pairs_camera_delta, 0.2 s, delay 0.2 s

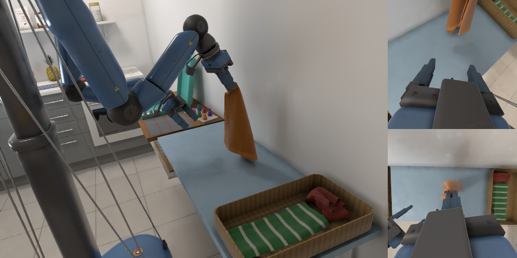R 124 -148 866, 53 69 48, 50 21 -84, 4. L -15 -31 1055, 70 71 -5, -47 40 -79, 80. Base. Camera 540, -11 -91 -40

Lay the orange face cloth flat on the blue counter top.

R: position x=+0 y=+0 z=+0 rotation rx=+0.1 ry=-0.1 rz=+0.0 grip=-4 | L: position x=+22 y=+4 z=+5 rotation rx=-1.3 ry=+8.5 rz=+0.7 grip=-20 | base forward=+0 left=+0 turn_left=+0.0
